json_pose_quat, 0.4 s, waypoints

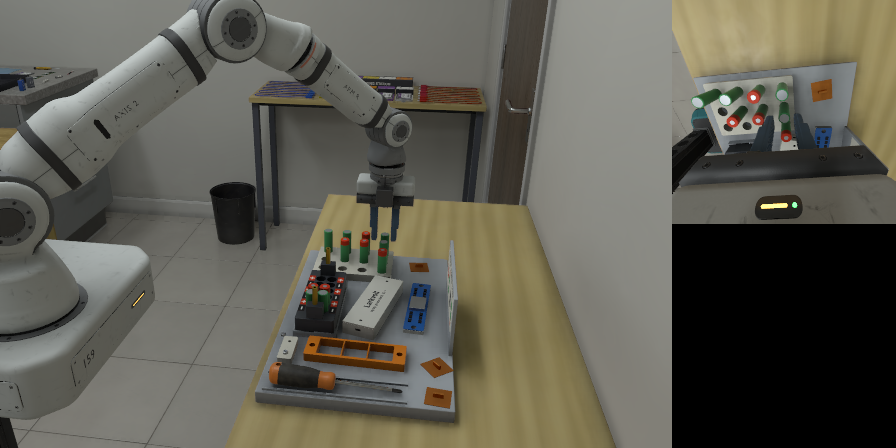R 548 435 906, 0 0 -100, 100 0 0, 28. Base. Camera 613 -664 1440, -13 90 -42, 99 15 0
{"arm": {"position": [0.548, 0.435, 0.906], "rotation": [0.001, 0.706, 0.708, -0.002], "gripper": 0.028}, "base": [0.000, 0.000, 0.000]}

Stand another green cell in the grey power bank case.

{"arm": {"position": [0.549, 0.436, 0.895]}}
